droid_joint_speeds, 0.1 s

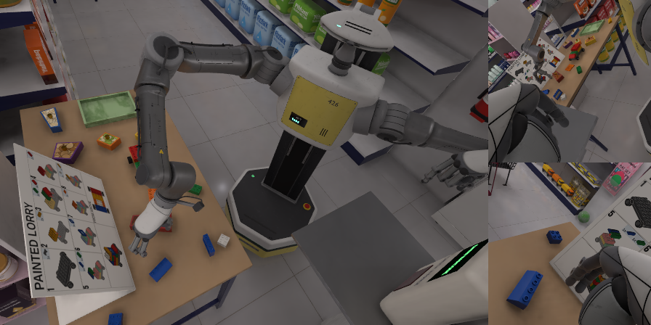R joints 96 54 -106 84 -110 49 -106, 725 -216 80, -1 0 -100, 98 -18 -1, 81, tips 11 2 133, 26 100 135, 7 100 135, -11 43 71. L joints -35 86 89 131 145 -94 -16, 271 398 378, 0 1 -100, -42 91 1, 55, tips 11 -2 134, 16 -100 136, 7 -47 80, -11 -44 71. Torso joints 615. Base. Camera 923 55 867, -60 -20 -77, -49 86 16

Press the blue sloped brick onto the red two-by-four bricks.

[-0.13, -0.45, 0.10, -0.62, 0.16, -0.12, -0.39, 0.22, 0.000, 0.000, 0.000, 0.000, 0.000, 0.000, 0.000, 0.000, 0.000, 0.000, 0.000, 0.000, 0.00, 0.00, 0.01, 0.00, 0.00, 0.00, 0.01, 0.47, 0.000, 0.000, 0.000, 0.000, 0.000, 0.000, 0.000, 0.000, 0.000, 0.000, 0.000, 0.000, 0.000, 0.000, 0.000, 0.00]
